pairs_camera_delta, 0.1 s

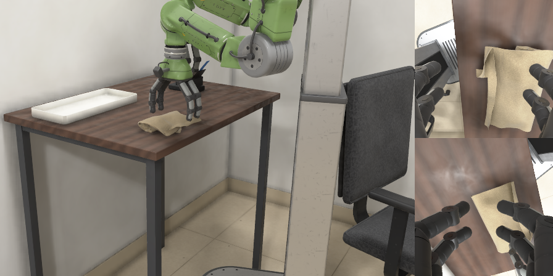R -76 -205 1503, -3 94 33, 61 28 -74, 32, tips 18 -24 147, 18 24 146, -18 23 146, -18 -24 146. L -91 -75 1365, -3 95 32, -85 -20 49, 106, tips 18 62 147, 18 -60 147, -18 -61 147, -18 61 147. Base. Camera 441, 3 -95 -32

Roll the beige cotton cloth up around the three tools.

R: position x=-47 y=-14 z=+28 rotation rx=+0.4 ry=+13.0 rz=+5.2 grip=+1 thumb thumb_x=+0 thumb_y=+0 thumb_z=+0 index index_x=+0 index_y=+0 index_z=+0 middle middle_x=+0 middle_y=+0 middle_z=+0 ring ring_x=+0 ring_y=+0 ring_z=+0 | L: position x=-2 y=-2 z=+13 rotation rx=+0.0 ry=+0.0 rz=+0.0 grip=-8 thumb thumb_x=+0 thumb_y=-3 thumb_z=+0 index index_x=+0 index_y=+5 index_z=+0 middle middle_x=+0 middle_y=+5 middle_z=+0 ring ring_x=+0 ring_y=-5 ring_z=+0 | base forward=+0 left=+0 turn_left=+0.0
